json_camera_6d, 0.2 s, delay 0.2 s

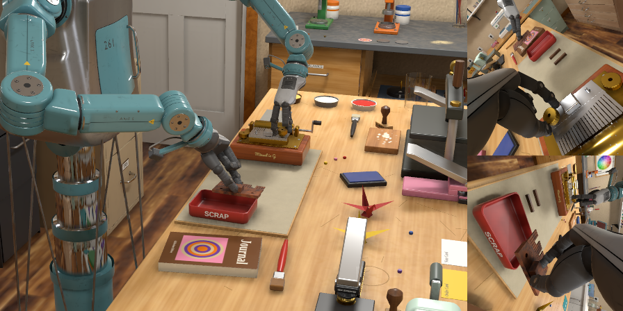R 4 58 1630, 52 84 12, 27 -29 92, 8, tips 16 30 124, 16 62 126, 7 45 63. L 125 -67 1991, -2 93 36, 25 -34 91, 4, tips 0 -33 124, 31 -59 126, 7 -44 70. Base. Camera 755, 2 -93 -36
{"right": {"position": [0.004, 0.058, 1.630], "rotation": [-0.809, 0.448, 0.381, 0.269, -0.294, 0.917], "gripper": 0.008, "thumb": [0.016, 0.030, 0.124], "index": [0.016, 0.062, 0.126], "middle": [0.007, 0.045, 0.063]}, "left": {"position": [0.125, -0.067, 1.991], "rotation": [-0.968, -0.108, 0.225, 0.249, -0.342, 0.906], "gripper": 0.004, "thumb": [0.000, -0.033, 0.124], "index": [0.031, -0.059, 0.126], "middle": [0.007, -0.044, 0.070]}, "base": [0.000, 0.000, 0.000]}

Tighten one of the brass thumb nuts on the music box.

{"right": {"position": [0.004, 0.057, 1.630], "rotation": [-0.809, 0.448, 0.381, 0.269, -0.294, 0.917], "gripper": 0.000, "thumb": [0.017, 0.044, 0.120], "index": [0.018, 0.045, 0.120], "middle": [0.007, 0.045, 0.063]}, "left": {"position": [0.125, -0.066, 1.991], "rotation": [-0.968, -0.109, 0.226, 0.250, -0.342, 0.906], "gripper": 0.017, "thumb": [0.015, -0.023, 0.124], "index": [0.016, -0.068, 0.125], "middle": [0.007, -0.044, 0.070]}, "base": [0.000, 0.000, 0.000]}
